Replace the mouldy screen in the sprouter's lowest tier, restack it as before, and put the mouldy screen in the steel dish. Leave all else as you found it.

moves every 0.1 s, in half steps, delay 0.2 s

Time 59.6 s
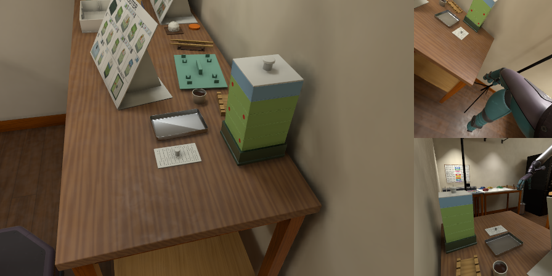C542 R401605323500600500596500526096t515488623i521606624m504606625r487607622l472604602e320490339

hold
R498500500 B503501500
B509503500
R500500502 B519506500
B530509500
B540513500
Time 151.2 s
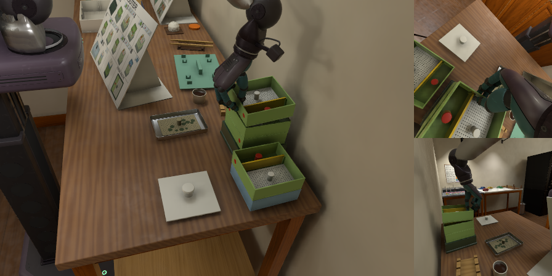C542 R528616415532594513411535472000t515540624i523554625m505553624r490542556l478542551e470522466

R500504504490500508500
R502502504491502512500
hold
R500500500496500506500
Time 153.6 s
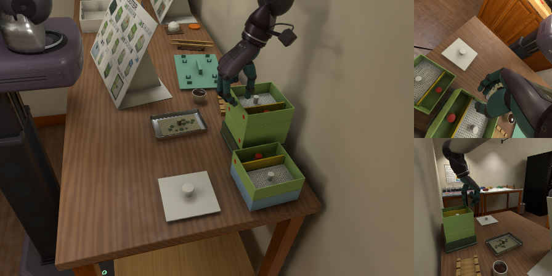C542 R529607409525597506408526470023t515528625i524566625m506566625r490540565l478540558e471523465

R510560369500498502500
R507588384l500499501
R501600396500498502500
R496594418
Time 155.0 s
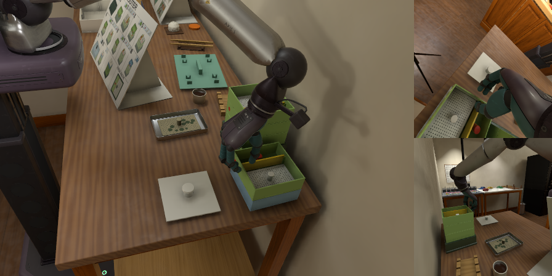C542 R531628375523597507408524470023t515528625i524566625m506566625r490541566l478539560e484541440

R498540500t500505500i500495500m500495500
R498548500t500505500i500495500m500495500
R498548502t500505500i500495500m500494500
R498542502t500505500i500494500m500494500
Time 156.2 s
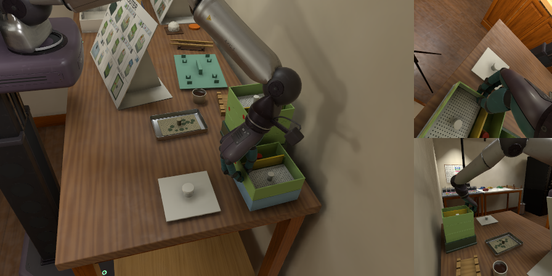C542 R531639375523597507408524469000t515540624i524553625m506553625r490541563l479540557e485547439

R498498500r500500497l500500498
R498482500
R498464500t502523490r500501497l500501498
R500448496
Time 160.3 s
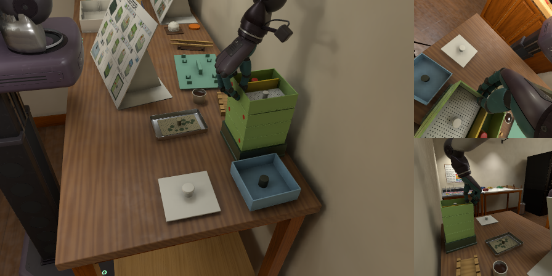C542 R528607415526596508410527467000t514540624i523553625m505553625r489543556l478542551e469521468

R498498500500500500500
hold
hold
R498498498500500500500t501518493i499493497m500493497
Rt500506498i500498499m500498499
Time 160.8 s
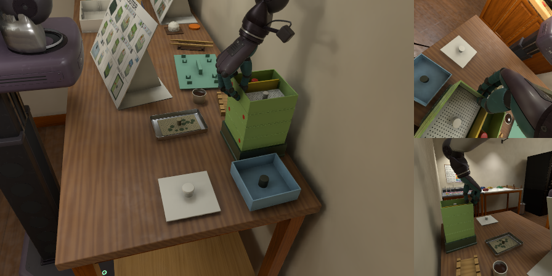C542 R528608415525597508409526467000t514540624i523553625m505552625r489543556l478542551e469522468

R498496498t500499500i500501500m500501500
Rt500497500i500503500m500503500
R498494498t500495500i500505500m500505500
R498490500t500489500i500512500m500512500r500499504l501498504
R498474500t500491500i500509500m500510500r500499503l500499503
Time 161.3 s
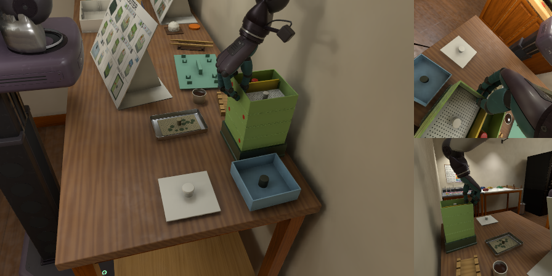C542 R528607415525597508409526467003t514537624i524555625m505555625r489543556l478542551e469522468

R498458498t501495500m501507500r500498507l501498506
R498448496r500499504l500500503
R498448490l500500503
R493458470r500500502l500500502
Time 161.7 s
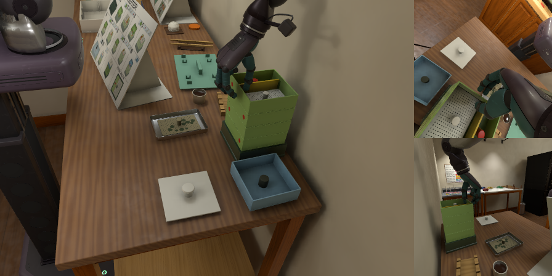C542 R528603415525597508409526466022t515528624i524565625m506565625r490541561l478540556e468520468

R489470444
R486484413500502502500r500500502
R485498393r500500502l501500501
R491524384
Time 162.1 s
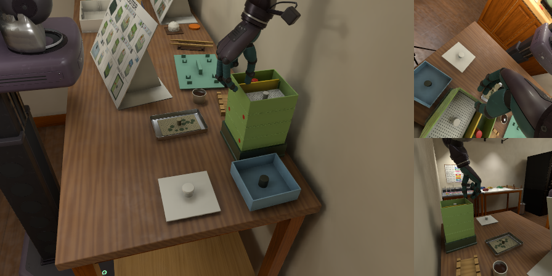C542 R527597410525597508409526467022t515528624i524565625m506566625r490541564l478540558e467517466

R497552386
R503584398500502500500
R510606409500502500500
R514620423
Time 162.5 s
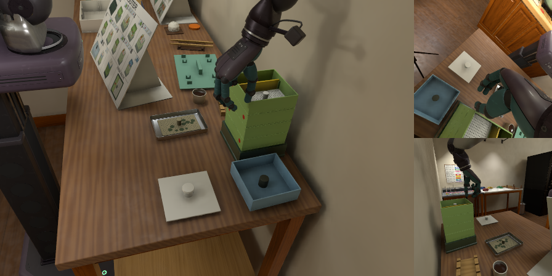C542 R526601393524597508409525467022t515528624i524565625m506566625r490541565l479540559e472520457

R517628435500502500500
R518630445e544594446
R516628453500502500500e538596450
R510608463
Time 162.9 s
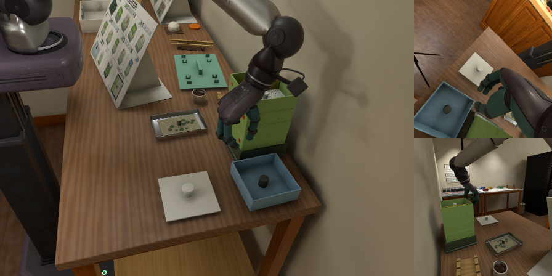C542 R529619381523597508408525468022t515528624i524565625m506566625r490541565l479540559e480531447

R507584474
R501552484500500500500
R500526492
hold
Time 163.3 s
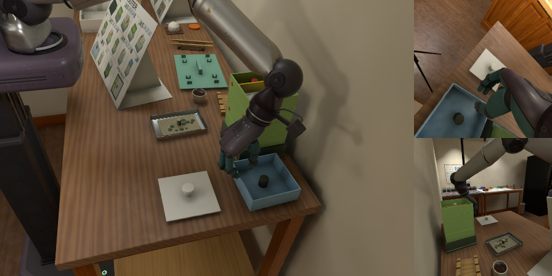C542 R531636376523597508408524469022t515528624i524565625m506566625r490541565l479540559e484544440

hold
hold
R496512500t500505500i500496500m500496500
R496526500500502500500
R496542500t500505500m500496500
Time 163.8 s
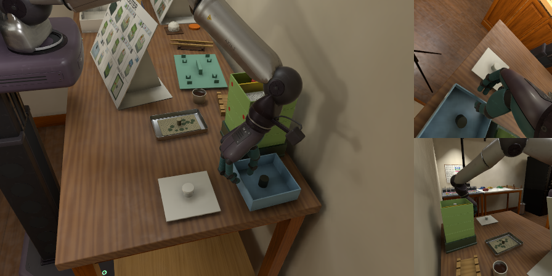C542 R531638375523597508408524469022t515528624i524565625m506566625r490541565l479540559e485546439

R496548498t500505500i500496500m500496500
R496548498t500504500i500496500m500496500
R498540500t500505500m500496500
R498528500t500505500i500496500m500495500
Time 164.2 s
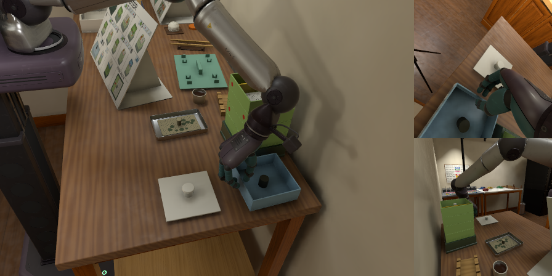C542 R531644375523597508408524470010t515535625i524560625m506560625r490541565l479540559e486550438

Rt500505500i500496500m500495500
Rt500505500i500496500m500495500
Rt500499499i500496500m500500501
Rt500503499i500499500m500499500
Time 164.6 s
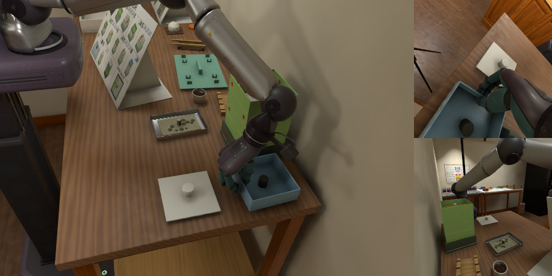C542 R531649375523597508408524470001t515539625i524555625m506555625r490541565l479540559e486553437

Rt501512496i499497499m500496498r500500499
Rt502521492i498494497m499492495r500500497l500500497
Rt503526489i497491496m499489494
R496496500i497490496r500500497l501500497
R496482500t503523490r500500497l501501498
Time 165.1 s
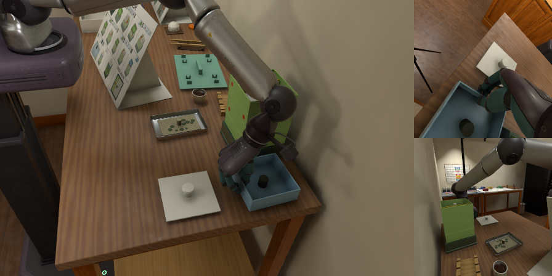C542 R531649375523597508408524470000t515540625i524554625m506554625r490541564l479540558e486553437

R498464500l501501498
R500450498r500501497l500500498
R500440494500500498500t502523490l500500498
R501420484502500496500
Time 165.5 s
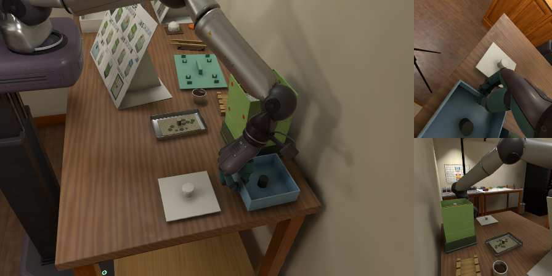C542 R531647375523597508408524470000t515541624i523554625m506554625r490541561l479540555e486552437

R503398476r500501497l500501498
R507376468502500494500
R506364466
R507356470502502494500e481442485
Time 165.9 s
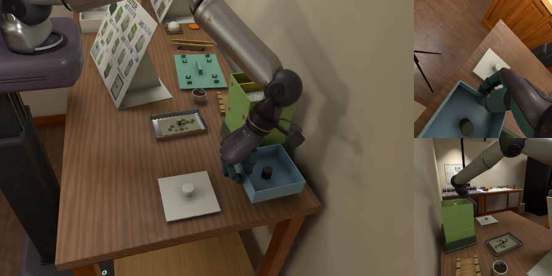C542 R531637373524597508408525470000t515541624i523554625m506554625r490541558l478541553e485545437

R505354482e479442489
R500356504502502494500e474436507
R497362532502500494500
R491378566502500494500
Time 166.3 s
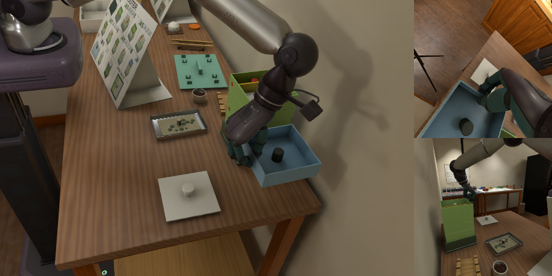C542 R532616368526596508408527471000t515541624i523554625m506554625r490542557l478541552e482536434

R488396595502500494500
R483418617
R482436631502500496500
R478458639502500496500
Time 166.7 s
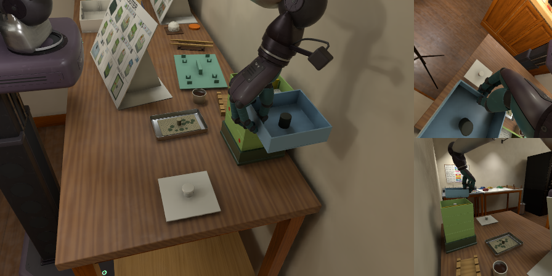C542 R532596375529595509409530471000t515541624i523554625m506554625r490542557l478541552e477525440

R476478641502500496500
R474504637502500496500
R476524627502502496500
R479534605502502496500e465488568
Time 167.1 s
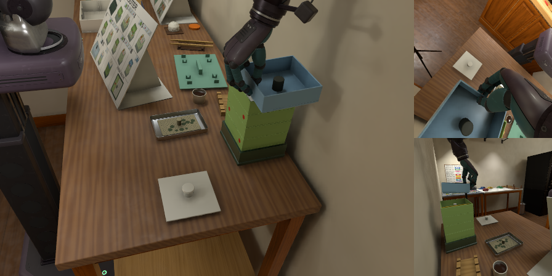C542 R530588396531595509410532471000t515541624i523554625m506554625r490542557l478541552e469515455

R484532581e476496553
R488520549502500498500e485500533
R493510524
hold
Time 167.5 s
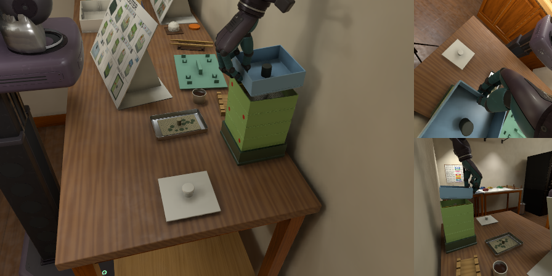C542 R527593414533594510410534472000t515541624i523554625m506554625r490542557l478541552e463512466

hold
R498498500
hold
R498498498
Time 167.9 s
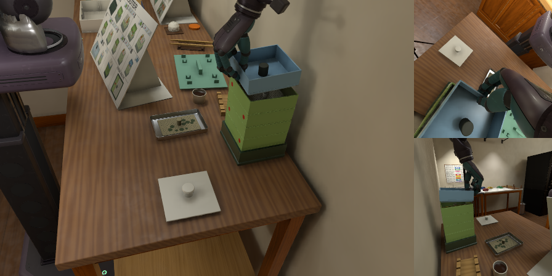C542 R526594417533594510410535472000t515541624i523554625m506554625r490542557l478541552e462512468

R504498492502496502500
R509500486504492504500r500501499l500501499
R509504486
R506508490502494502500
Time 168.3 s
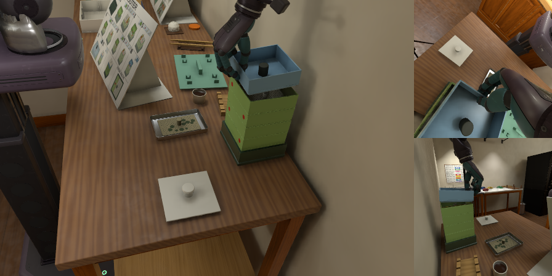C542 R526594417533594510410534472000t515541624i523554625m506554625r490542557l478541552e462512468

R502510496t501522491
R498512496
R496510494498500500500
R496508494496500502500
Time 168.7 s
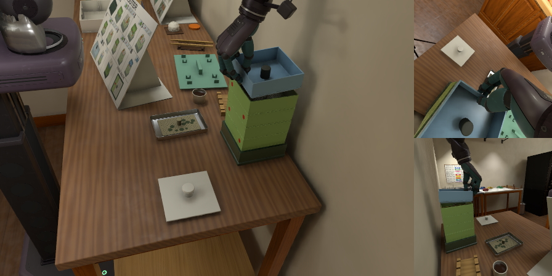C542 R528595415531594513411533469000t515541624i523554625m506554625r490543556l478542551e464514466

R496506496492500502500
R498504500490500504500
R500504504490500508500
R502502504491502512500
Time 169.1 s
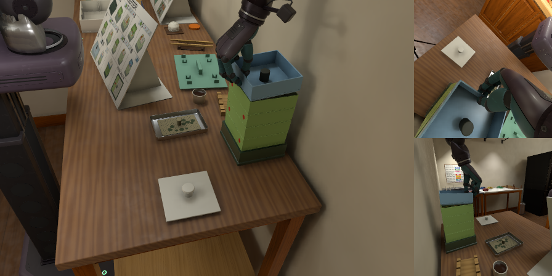C542 R528597415530595511411532468000t515541624i523554625m506554625r490543556l478542551e465515466

R502502504495500512500
hold
hold
R498498498500500500500
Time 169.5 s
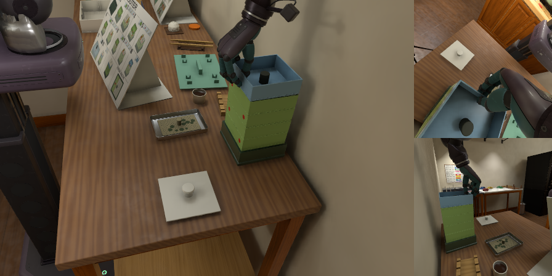C542 R528598415524597506409525467000t515541624i523554625m506554625r490543556l478542551e467518468

hold
hold
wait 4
R498498498t501511496i500495498m499494497
Rt500499500i500499500m500499500
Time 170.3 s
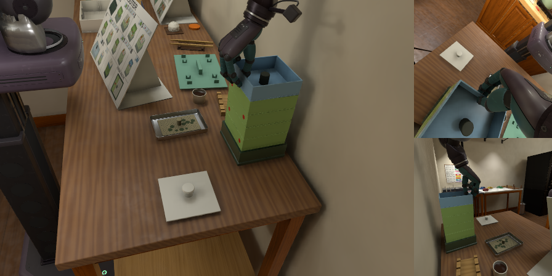C542 R528598415523597506409523467000t515541624i523554625m506554625r490543556l478542551e467519468

R498496498t500498500i500502500m500502500
Rt500496500i500504500m500504500
R500494498t500490500i500511500m500511500r500499502l500499501
R498490498t500479499i500518500m500519500r500497503l501497503
R498474498t500483500r500498506l500499504
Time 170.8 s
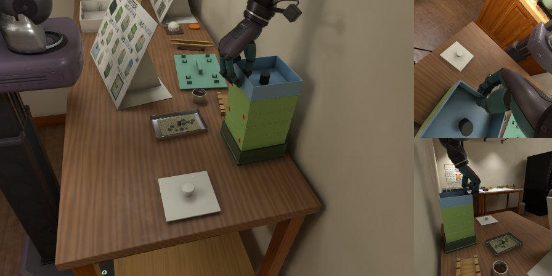C542 R528598415523597506409524467005t515537625i523557625m506557625r490543556l478542551e467519468

R498456498r500499504l501499506
R496446496t500497500r500500503l501499505
R491448488500498502500r500500502
R480458467498494504500i501500500r500500502l500500502
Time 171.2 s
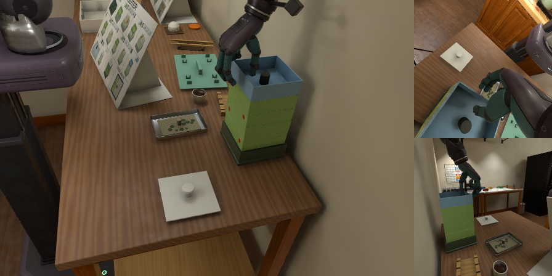C542 R528594415523597506409524467040t515519625i523574625m506574625r490540561l478540556e466517467

R467470443498490506500r500500502
R452486418496486506500r500500502l500500501
R442504405496482508500r500500502
R437536401494480510500r500500502
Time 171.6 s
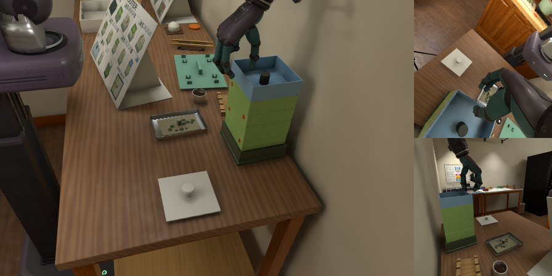C542 R525587410521598506409522464041t515519624i524574625m506575625r490540564l478539559e465514466

R435568403494478510500
R438596411493478512500
R440612419493476512500
R443622427493476512500
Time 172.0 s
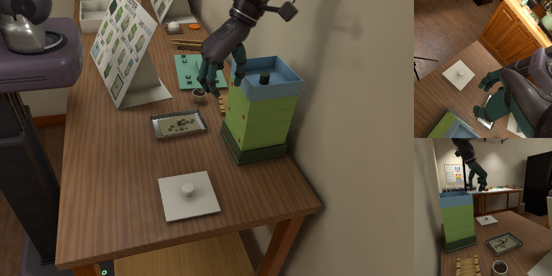C542 R516593395516599506413517454041t515519624i524574625m506575625r490540566l479539559e465513462

R447626430492476510500
R451630434494476510500
R455632436494476510500
R457632438494476510500
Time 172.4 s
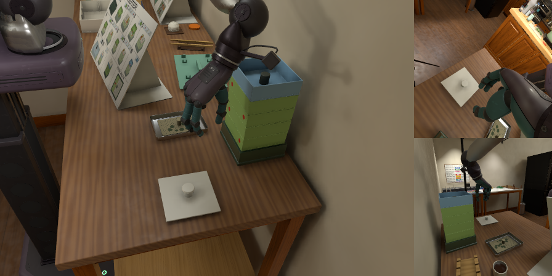C542 R508612384509600504418509443041t515519624i524574625m506575625r490540566l479539559e470519460

R461626440492478510500
R466606450494482508500
R474582459494486506500
R483550475
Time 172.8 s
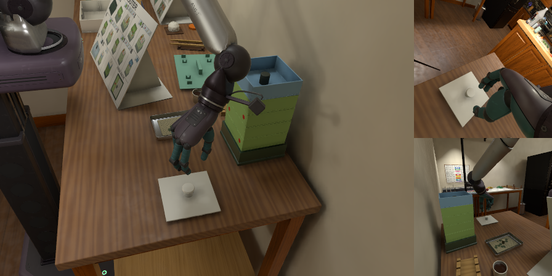C542 R501632374503600502426503433041t515519624i524574625m506575625r490540566l479539559e477530457

R489526486498494502500
hold
hold
hold
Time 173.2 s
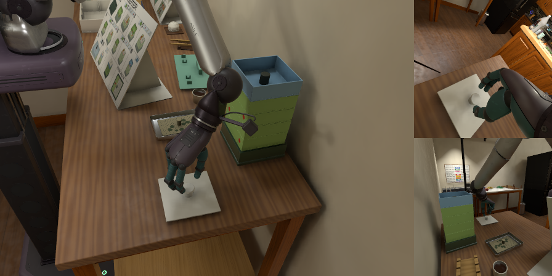C542 R499640370500600500429500429041t515519624i524574625m506575625r490540566l479539559e481537454

hold
hold
hold
R498498502
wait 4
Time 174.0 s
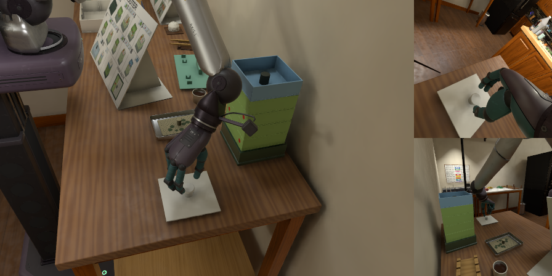C542 R499640370500600500430500429041t515519624i524574625m506575625r490540566l479539559e481537454

R498516500t500505500i500495500m500495500
R498534498
R498548498t500505500i500495500m500495500
R498550498t500505500i500495500m500495500
R498536500t500504500i500495500m500495500
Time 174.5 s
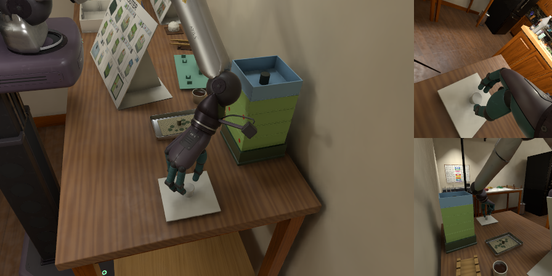C542 R499643370500600500430500429032t515523624i524570625m506571625r490540566l479539559e481538454

Rt500504500i500495500m500495500
Rt500499500i500494500m500495500
Ri500494500m500495500
Rt500497500i500494500m500495500
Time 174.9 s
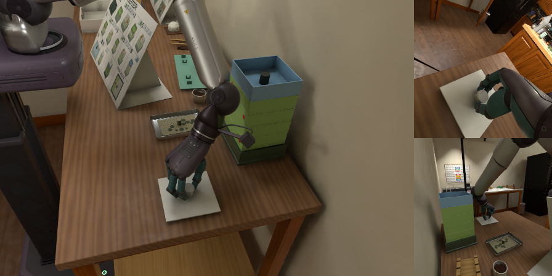C542 R499649370500600500430500429022t515527625i524564626m506565625r490540566l479539559e483543453

Ri499499500m500495500
Rm500495500
Rm500495500
Rt500505499i500497499m500499499
